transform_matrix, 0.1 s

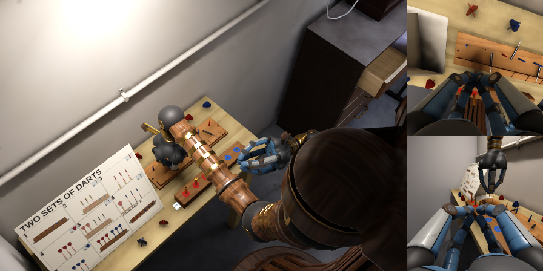R 443 -78 110, 42 91 -1, 64 -30 -71, 15, tips 0 -17 179, 17 0 179, 0 17 179, -17 0 179. L 621 108 106, 2 1 -100, 86 -51 1, 0, tips 0 9 179, 9 0 180, 0 -10 180, -9 0 179. Base. Camera 46 576 1431, 37 -40 -84, -70 -71 3
right matrix: 0.647 0.638 0.417 0.443 -0.286 -0.305 0.909 -0.078 0.707 -0.707 -0.015 0.110; gripper: 0.015; thumb: 0.000 -0.017 0.179; index: 0.017 0.000 0.179; middle: 0.000 0.017 0.179; ring: -0.017 0.000 0.179
left matrix: 0.505 0.863 0.017 0.621 0.863 -0.505 0.007 0.108 0.015 0.011 -1.000 0.106; gripper: 0.000; thumb: 0.000 0.009 0.179; index: 0.009 0.000 0.180; middle: 0.000 -0.010 0.180; ring: -0.009 0.000 0.179
base: 0.000 0.000 0.000

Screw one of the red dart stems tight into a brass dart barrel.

right matrix: 0.647 0.637 0.419 0.442 -0.286 -0.306 0.908 -0.077 0.707 -0.707 -0.016 0.110; index: 0.018 0.000 0.179
left matrix: 0.578 0.816 0.007 0.565 0.816 -0.578 0.000 0.124 0.004 0.006 -1.000 0.129; thumb: 0.000 -0.002 0.173; index: -0.007 0.000 0.170; middle: 0.000 0.007 0.170; ring: 0.007 0.000 0.169
